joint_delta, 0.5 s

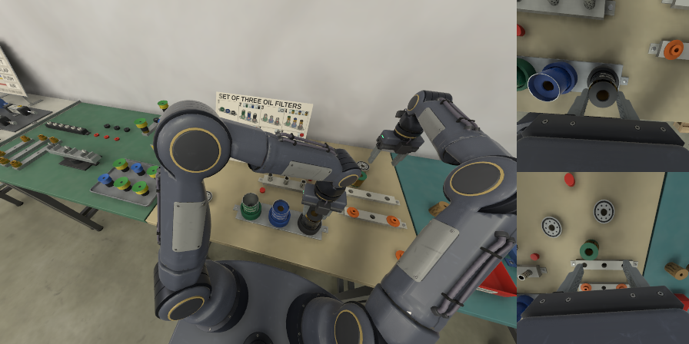R joints 4 41 0 51 -20 86 -9, 596 -319 152, 0 0 -100, 10 -100 0, 74. L joints -44 38 8 95 -20 64 62, 343 -94 104, 0 0 -100, -1 -100 0, 51. Torso joints 462. Base. Camera 48 18 621, 62 16 -77, 25 -97 0

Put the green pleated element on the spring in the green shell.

L504490500504501505495511 B500500500
